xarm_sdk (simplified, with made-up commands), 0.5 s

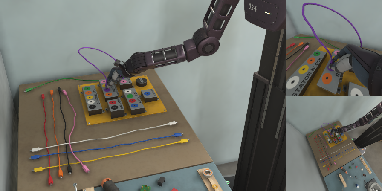R 425 -474 46, 59 -14 -79, -26 -97 -2, 0, tips 14 30 105, 14 48 106, 6 38 52, -9 36 46, -19 36 42. Base. Camera 953 707 829, -43 -72 -55, -86 52 -1
arm.set_servo_cartesian([424.8, -473.7, 46.4, -178.4, -37.4, -16.0])
arm.set_gripper_position(3)
arm.move_thumb(13.7, 30.0, 104.6)
arm.move_index(13.8, 47.6, 105.5)
arm.move_middle(5.6, 38.0, 52.2)
arm.move_ring(-8.6, 36.2, 46.4)
arm.move_little(-18.5, 35.6, 42.3)
base.move(0.0, 0.0, 0.0)

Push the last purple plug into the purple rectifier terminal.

arm.set_servo_cartesian([424.0, -474.2, 38.0, -178.4, -36.8, -2.1])
arm.set_gripper_position(0)
arm.move_thumb(17.6, 64.8, 85.6)
arm.move_index(20.4, 14.8, 85.5)
arm.move_middle(5.6, 37.6, 52.5)
arm.move_ring(-9.0, 35.7, 47.0)
arm.move_little(-18.2, 35.6, 42.4)
base.move(0.0, 0.1, 0.0)
